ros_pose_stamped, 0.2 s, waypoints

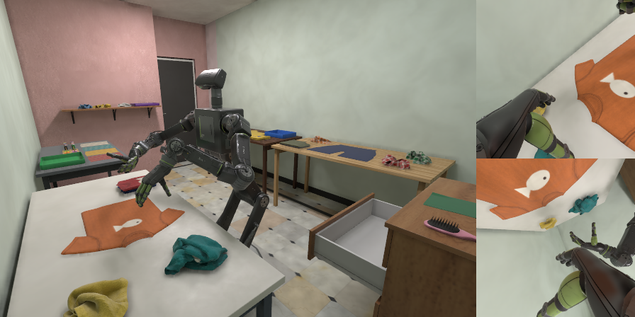R 589 -7 1075, 91 33 25, -17 84 -51, 96, tips 15 -12 123, 21 106 124, 4 106 125, -13 107 122, -28 104 102. L 514 277 976, 0 0 -100, -100 0 0, 96, tips 15 12 123, 21 -106 124, 4 -106 125, -13 -107 122, -28 -104 102. Base. Camera 765 1154 1370, -59 -76 -27, -79 61 -2
right_pose: {position: {x: 0.5894, y: -0.0068, z: 1.0751}, orientation: {x: -0.268, y: 0.550, z: -0.079, w: 0.787}}
right_gripper: {position: 0.0960}
right_thumb: {thumb_x: 0.0150, thumb_y: -0.0120, thumb_z: 0.1231}
right_index: {index_x: 0.0211, index_y: 0.1057, index_z: 0.1242}
right_middle: {middle_x: 0.0040, middle_y: 0.1063, middle_z: 0.1253}
right_ring: {ring_x: -0.0125, ring_y: 0.1067, ring_z: 0.1216}
right_little: {little_x: -0.0281, little_y: 0.1044, little_z: 0.1022}
left_pose: {position: {x: 0.5136, y: 0.2767, z: 0.9756}, orientation: {x: 0.707, y: -0.707, z: -0.001, w: 0.001}}
left_gripper: {position: 0.0960}
left_thumb: {thumb_x: 0.0150, thumb_y: 0.0120, thumb_z: 0.1231}
left_index: {index_x: 0.0211, index_y: -0.1056, index_z: 0.1242}
left_middle: {middle_x: 0.0039, middle_y: -0.1062, middle_z: 0.1253}
left_ring: {ring_x: -0.0126, ring_y: -0.1069, ring_z: 0.1215}
left_little: {little_x: -0.0282, little_y: -0.1044, little_z: 0.1022}
base: {forward: 0.0000, left: 0.0000, turn_left: 0.000}

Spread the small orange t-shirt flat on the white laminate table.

right_pose: {position: {x: 0.5938, y: -0.0196, z: 1.0366}, orientation: {x: -0.187, y: 0.709, z: -0.018, w: 0.680}}
right_thumb: {thumb_x: 0.0149, thumb_y: -0.0120, thumb_z: 0.1231}
left_pose: {position: {x: 0.5137, y: 0.2769, z: 0.9759}, orientation: {x: 0.707, y: -0.707, z: 0.000, w: 0.002}}
base: {forward: -0.0001, left: 0.0000, turn_left: 0.000}
